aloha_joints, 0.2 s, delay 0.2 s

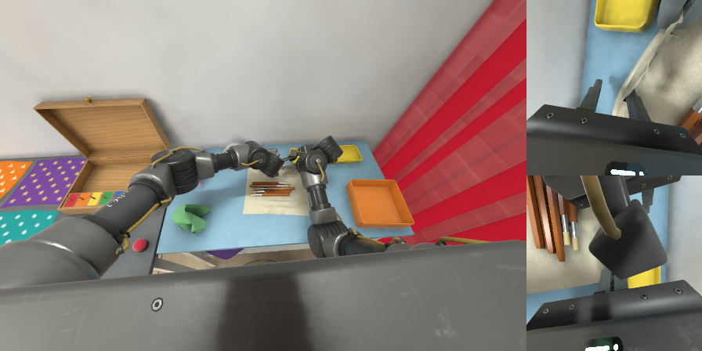R joints 20 -7 -5 98 60 -101 -151, 562 -191 62, 36 29 -89, 91 11 40, 2. L joints 61 -5 -94 65 -36 -53 37, 616 -95 34, 64 -15 -76, -76 1 -64, 43. Torso joints 766. Base. Head -5 57. Camera 120 -6 689, 54 -5 -84, -9 -100 0
[1.071, -0.085, -1.635, 1.129, -0.634, -0.930, 0.651, 0.39, 0.350, -0.128, -0.092, 1.712, 1.050, -1.760, -2.642, 0.02, 0.766, 0.000, 0.000, 0.000, -0.086, 0.995]

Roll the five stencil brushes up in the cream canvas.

[1.074, -0.065, -1.645, 1.126, -0.668, -0.955, 0.682, 0.26, 0.350, -0.130, -0.090, 1.711, 1.050, -1.758, -2.644, 0.03, 0.767, 0.000, 0.000, 0.000, -0.083, 0.996]
